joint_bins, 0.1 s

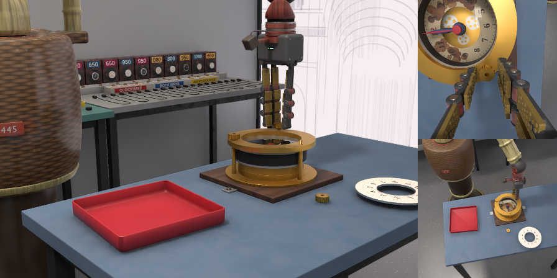R joints -56 40 27 76 0 36 -46, 399 541 115, 0 0 -100, -98 -19 0, 32. Torso joints 402. Camera 1341 -67 334, -88 41 -23, 43 91 -1

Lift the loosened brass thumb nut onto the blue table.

128 128 128 128 128 128 172 62 128
